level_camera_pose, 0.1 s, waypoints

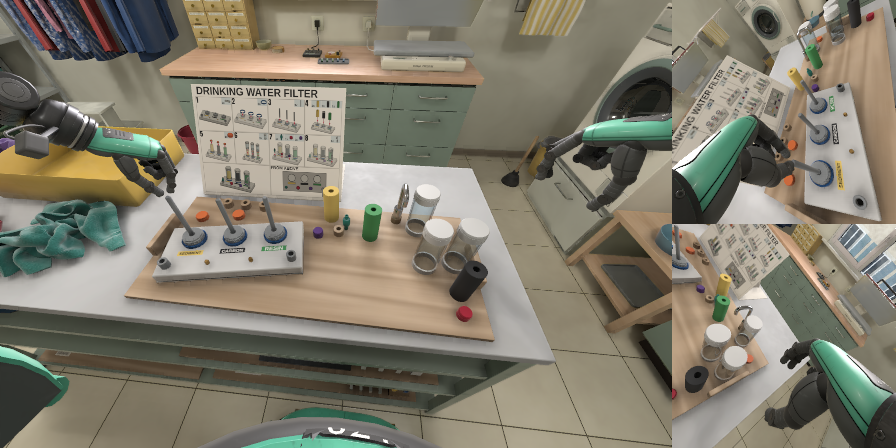R 380 269 328, -1 100 2, -39 -2 92, 68, tips 15 5 124, 24 89 125, 6 89 125, -10 40 66, -22 39 60. L -355 335 406, 0 100 0, -84 0 -55, 0, tips 15 -38 124, 16 -57 125, 7 -44 74, -10 -40 66, -22 -39 59. Base. Head 7 45. Camera 1391, 0 74 68, 100 1 0
R595567332499600502461498592068t500500500i500500500m500500500r500500500l500500500 L411584352500600500416500445000t500500500i500500500m500500500r500500500l500500500 B500500500 E500500

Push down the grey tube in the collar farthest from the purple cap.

R595567332499600502460498592069i500501500r500500499 L411585352500600500416500445000t500496500i500505500 E503499
